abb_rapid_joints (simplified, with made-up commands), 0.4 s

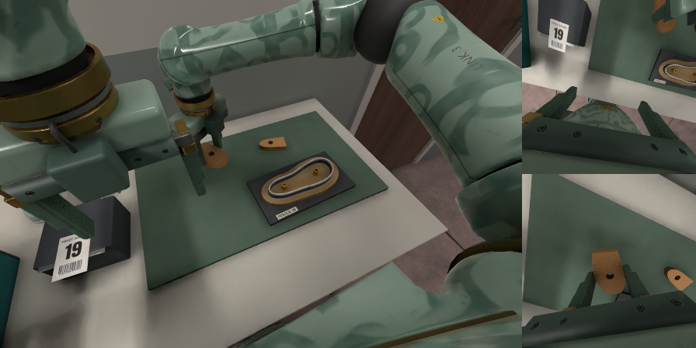R joints 109 21 -105 89 127 -93 61, 524 -81 85, 1 0 -100, 54 -84 0, 49. L joints 132 19 -92 119 153 -100 128, 323 28 242, 0 0 -100, 0 -100 0, 110. Torso joints 285. Camera 155 -33 453, 55 -27 -79, -44 -90 0
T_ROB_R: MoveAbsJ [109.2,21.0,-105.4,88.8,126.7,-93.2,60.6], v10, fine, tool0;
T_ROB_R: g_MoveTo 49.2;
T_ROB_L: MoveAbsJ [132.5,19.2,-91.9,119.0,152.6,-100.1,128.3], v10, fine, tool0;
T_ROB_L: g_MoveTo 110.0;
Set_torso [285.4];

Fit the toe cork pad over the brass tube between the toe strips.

T_ROB_R: MoveAbsJ [108.4,39.1,-102.6,108.3,123.7,-97.4,38.9], v300, fine, tool0;
T_ROB_R: g_MoveTo 41.3;
T_ROB_L: MoveAbsJ [132.5,19.1,-91.9,119.0,152.7,-100.2,128.3], v10, fine, tool0;
